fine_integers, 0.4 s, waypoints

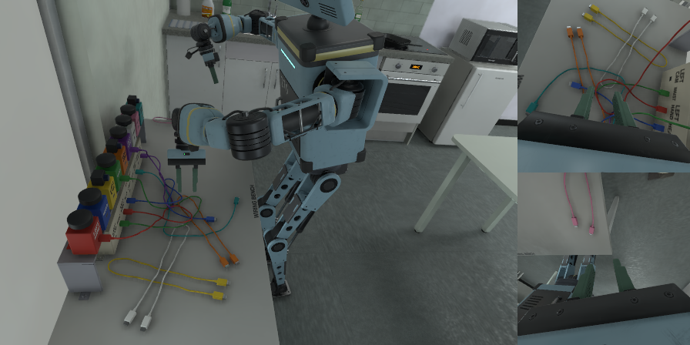R 312 -396 205, -32 27 -91, -6 -96 -27, 34. L 458 260 129, 1 54 -84, 100 -1 0, 34. Base. Camera 471 1011 798, -23 -75 -62, -97 20 13
31218,-39562,20500,-28211,190,4783,3398,45812,26011,12939,-19103,-18933,-5609,3397,0,0,0

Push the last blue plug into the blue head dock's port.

31208,-39555,20510,-28215,194,4786,3398,41957,26954,11441,-13968,-22521,-3918,3397,7,2,0
